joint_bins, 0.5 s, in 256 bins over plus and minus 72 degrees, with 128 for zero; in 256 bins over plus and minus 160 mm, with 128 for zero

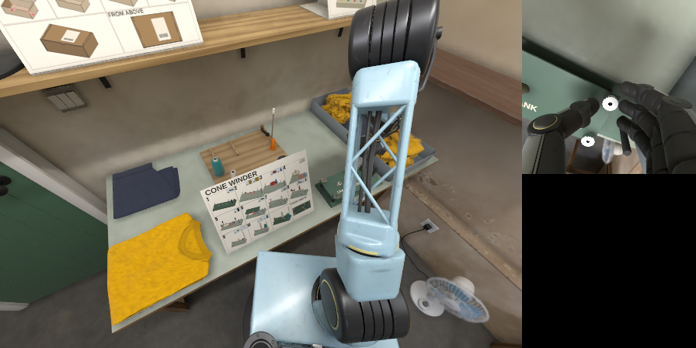R joints -9 38 -37 111 34 41 -12, 642 -202 867, 1 -1 -100, 81 -59 2, 28, tips 0 -27 176, 30 24 178, 0 25 178, -30 24 178. Torso joints 453. Base. Camera 13 210 1595, 59 5 -81, 9 -100 0

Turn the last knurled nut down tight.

147 123 152 127 107 123 51 48 128 128 128 128 128 128 128 128 128 128 128 128 128 128 128 128
